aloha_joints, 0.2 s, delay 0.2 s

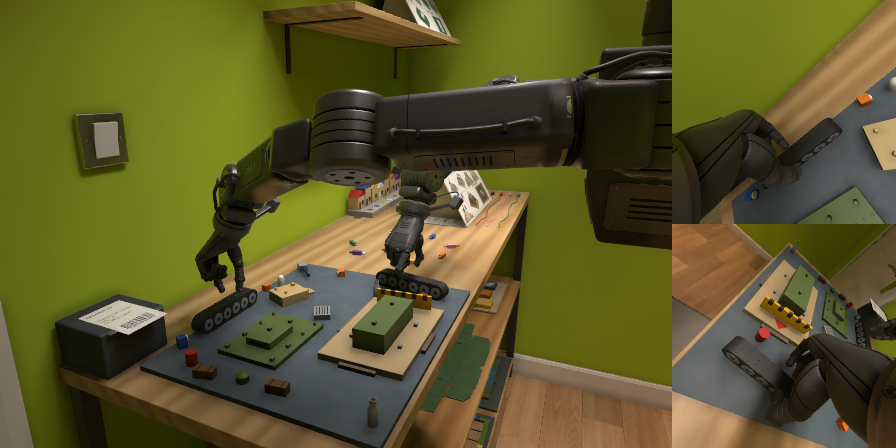R joints 96 44 -124 113 88 -37 -14, 426 -120 49, -4 -20 -98, 19 96 -21, 22, tips 13 15 90, 13 64 91, 5 36 62, -8 34 56, -18 33 50. L joints 89 15 -116 48 90 -49 39, 688 138 71, -21 0 -98, -98 -1 21, 17, tips 13 -18 105, 13 -60 106, 6 -36 62, -8 -34 56, -18 -33 50. Torso joints 770. Base. Camera 142 760 411, 44 -85 -27, -89 -46 -2
[1.547, 0.263, -2.027, 0.840, 1.579, -0.853, 0.687, 0.21, 0.013, -0.018, 0.105, 0.013, -0.060, 0.106, 0.006, -0.036, 0.062, -0.008, -0.034, 0.056, -0.018, -0.033, 0.050, 1.670, 0.772, -2.157, 1.972, 1.533, -0.638, -0.236, 0.27, 0.013, 0.015, 0.090, 0.013, 0.064, 0.091, 0.005, 0.036, 0.062, -0.008, 0.034, 0.056, -0.018, 0.033, 0.050, 0.770, 0.000, 0.000, 0.000]

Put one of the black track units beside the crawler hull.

[1.504, 0.226, -2.000, 0.724, 1.608, -0.851, 0.604, 0.21, 0.013, -0.018, 0.105, 0.013, -0.060, 0.106, 0.006, -0.036, 0.063, -0.008, -0.034, 0.056, -0.018, -0.033, 0.050, 1.670, 0.773, -2.156, 1.971, 1.534, -0.638, -0.238, 0.27, 0.014, 0.015, 0.090, 0.014, 0.064, 0.091, 0.005, 0.036, 0.063, -0.008, 0.034, 0.056, -0.018, 0.033, 0.051, 0.770, 0.000, 0.000, 0.000]
